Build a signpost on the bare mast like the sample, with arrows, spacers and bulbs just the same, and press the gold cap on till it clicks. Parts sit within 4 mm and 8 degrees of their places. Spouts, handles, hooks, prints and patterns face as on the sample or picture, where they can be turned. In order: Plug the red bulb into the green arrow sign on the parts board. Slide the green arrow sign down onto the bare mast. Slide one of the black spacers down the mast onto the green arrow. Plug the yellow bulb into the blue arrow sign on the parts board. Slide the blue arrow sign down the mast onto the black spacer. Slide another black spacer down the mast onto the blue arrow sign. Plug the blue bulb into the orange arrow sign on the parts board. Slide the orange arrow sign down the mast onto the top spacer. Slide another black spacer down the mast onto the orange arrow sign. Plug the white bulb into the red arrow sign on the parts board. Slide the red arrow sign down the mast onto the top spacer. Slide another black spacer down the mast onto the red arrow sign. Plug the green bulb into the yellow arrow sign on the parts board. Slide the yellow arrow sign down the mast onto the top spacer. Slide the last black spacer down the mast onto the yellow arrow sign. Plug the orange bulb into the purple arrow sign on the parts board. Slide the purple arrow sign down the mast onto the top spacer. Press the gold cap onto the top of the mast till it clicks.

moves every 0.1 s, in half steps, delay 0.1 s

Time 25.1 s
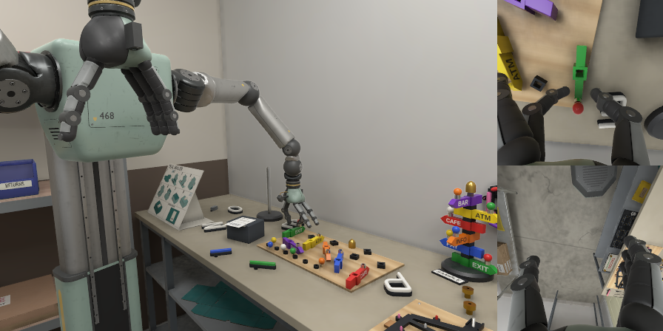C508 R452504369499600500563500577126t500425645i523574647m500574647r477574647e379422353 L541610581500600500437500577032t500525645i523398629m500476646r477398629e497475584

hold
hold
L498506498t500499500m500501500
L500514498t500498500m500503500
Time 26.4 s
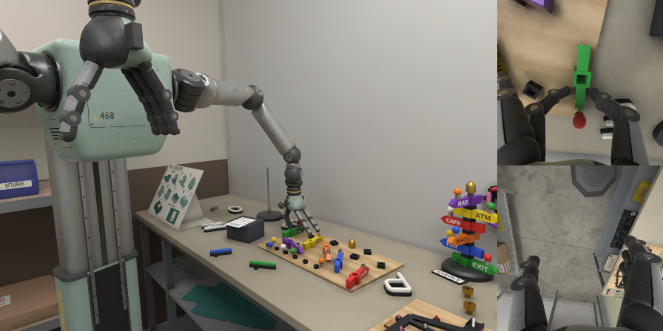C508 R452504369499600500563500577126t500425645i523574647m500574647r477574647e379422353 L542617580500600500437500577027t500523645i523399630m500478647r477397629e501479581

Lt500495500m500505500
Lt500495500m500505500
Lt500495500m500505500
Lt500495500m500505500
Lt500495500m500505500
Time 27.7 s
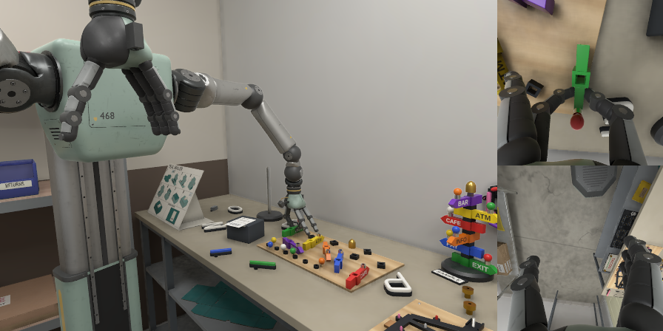C508 R452504369499600500563501577126t500425645i523574647m500574647r477574647e379422353 L542614581500600500436500577008t500513644i523409639m500487646r477405635e500478582

L500442512502514498500i500501501r500506504e469476521
L503452520500526500500i500502501e476484515
L509458530500540502500r500504502e488486506
L517456542500550500500
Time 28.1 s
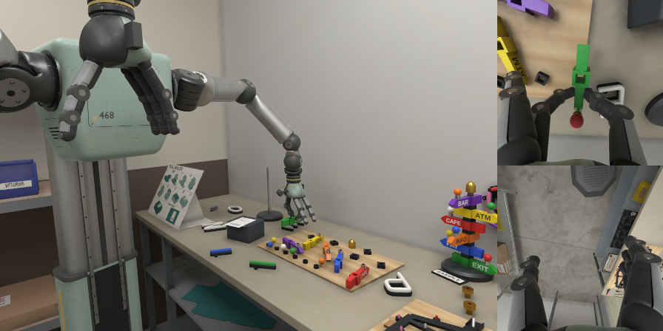C508 R451504369499600500563500577126t500425645i523574647m500574647r477574647e379422353 L543603583501600500445500584008t500513644i523411640m500487646r477411640e493473586

L523448549500556500500r500504502
L526438555500558500500r500505502
L528430561500560500500
L528426565500562500500r500505502
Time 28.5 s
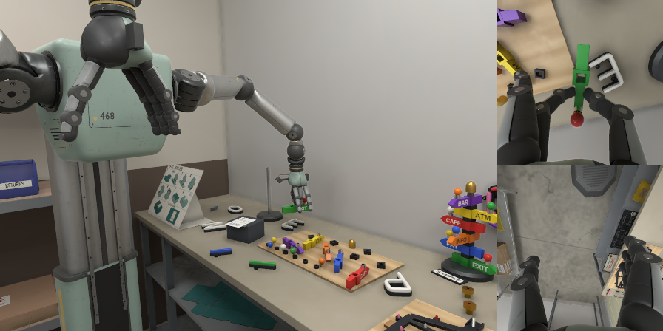C508 R452504369499600500563501577126t500425645i523574647m500574647r477574647e379422353 L548592593500600500483500599008t500513644i523416643m500487646r477416642e491469587

L524422569500562500500r500504502
L522418573500562500500
L514414580500560500500
L500414582500560500500
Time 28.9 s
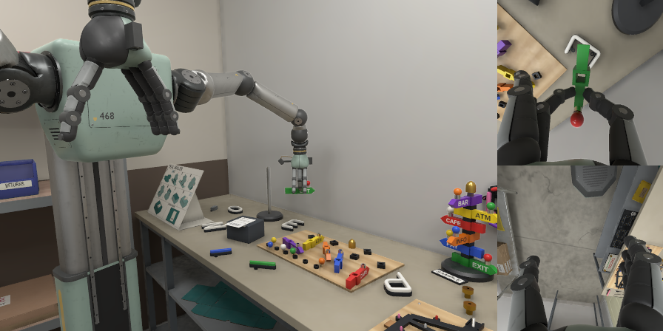C508 R452504369499600500563500577126t500425645i523574647m500574647r477574647e379422353 L554576609500600500529500596008t500513644i523417643m500487646r477421645e492464586

L482418583502558498500
L464426579502554498500e492472498
L446436576500548500500
L432446572500542500500
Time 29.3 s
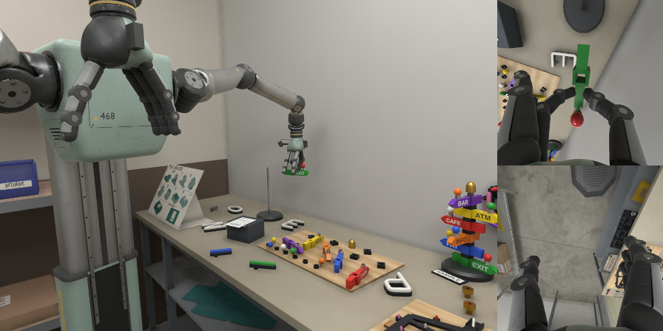C508 R452504369499600500563501577126t500425645i523574647m500574647r477574647e379422353 L553561625500600500563500578008t500513644i523417643m500487646r477422645e492458584

L426460560500536500500
L429474544500526500500
L443482532500518500500
L463490519500510500500
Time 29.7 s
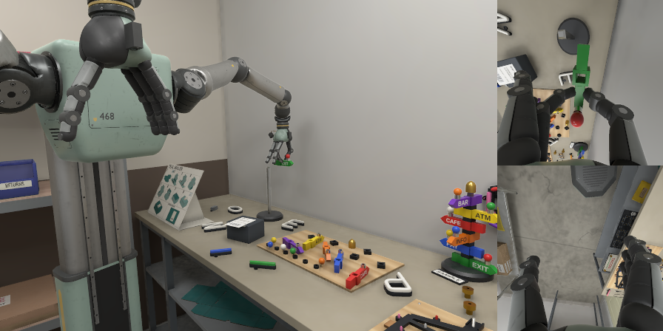C508 R451504369499600500563500577126t500425645i523574647m500574647r477574647e379422353 L537550640500600499584500554008t500513644i523417643m500487646r477422645e485450586

L478494511502504500500
L488496504502502500500
L490496502500502500500
hold
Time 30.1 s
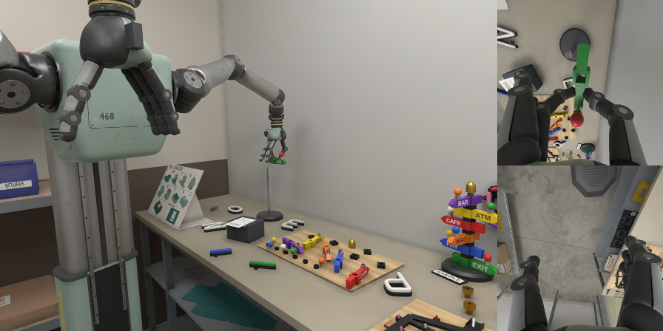C508 R452504369499600500563501577126t500425645i523574647m500574647r477574647e380422353 L532549643500600500587500550008t500513644i523417643m500487646r477422645e482448587

hold
hold
hold
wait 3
L498486502500498500500
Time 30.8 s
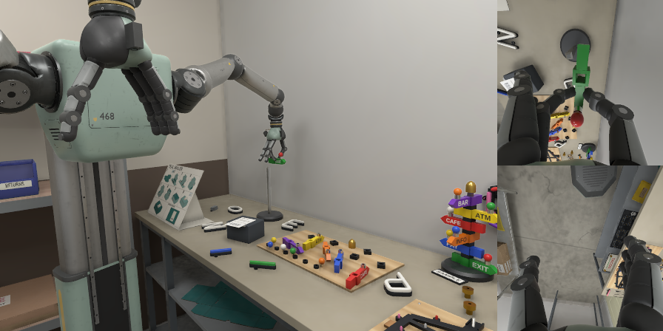C508 R452504369499600500563500577126t500425645i523574647m500574647r477574647e379422353 L532548643500600500587500549008t500513644i523417643m500487646r477422645e481448587

L498474504500494500500
L500464508500488500500
L502464510500484500500
L502478510500484500500
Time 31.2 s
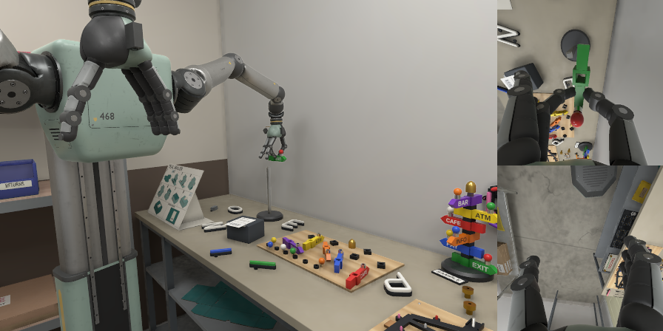C508 R452504369499600500563501577126t500425645i523574647m500574647r477574647e379422353 L532544644500600500585500553008t500513644i523417643m500487646r477422645e482447586

L500500510500484500500
L498522510500484500500
L498536510500486500500
L498532506502492500500
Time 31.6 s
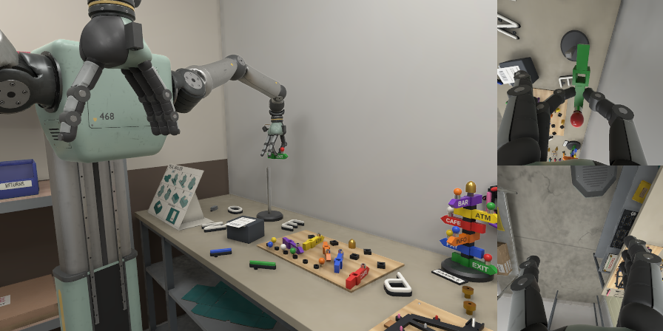C508 R452504369499600500563500577126t500425645i523574647m500574647r477574647e379422353 L533544647500600500577500563008t500513644i523417643m500487646r477422645e485450586

L496520504502496500500
L496508500m500546464
L496504500500498500500
L496502500
